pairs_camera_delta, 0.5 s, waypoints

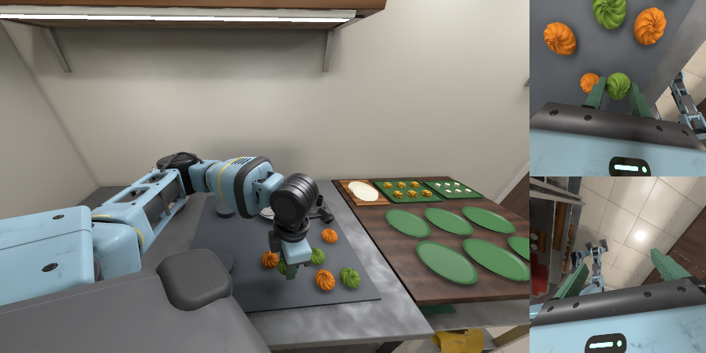R 399 269 -132, 0 85 52, 66 39 -64, 110. L 55 214 430, 1 85 53, 20 52 -83, 41. Base. Head 49 32. Camera 1313, 0 -85 -52

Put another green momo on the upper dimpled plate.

R: position x=-1 y=+0 z=+0 | L: position x=-178 y=-78 z=+49 rotation rx=-0.1 ry=-0.1 rz=+0.3 grip=-1 | base forward=+0 left=+0 turn_left=+0.0
